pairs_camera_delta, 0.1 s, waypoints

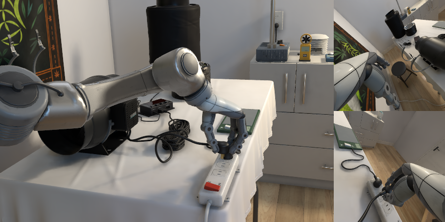R 134 82 911, 6 93 35, 96 -15 23, 19, tips 15 31 134, 25 67 135, 6 66 136, -11 61 131. L -583 -252 1017, 5 95 31, -33 30 -89, 104, tips 9 10 133, 25 -112 135, 6 -113 135, -11 -113 131. Camera 1184, -5 -95 -31

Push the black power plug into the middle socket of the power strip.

R: position x=+0 y=+3 z=+0 rotation rx=-0.3 ry=-0.2 rz=-0.4 grip=-14 thumb thumb_x=+1 thumb_y=+31 thumb_z=-12 index index_x=-3 index_y=-20 index_z=-8 middle middle_x=+0 middle_y=-10 middle_z=-4 | L: position x=+0 y=+0 z=+0 rotation rx=+0.0 ry=+0.0 rz=-0.1
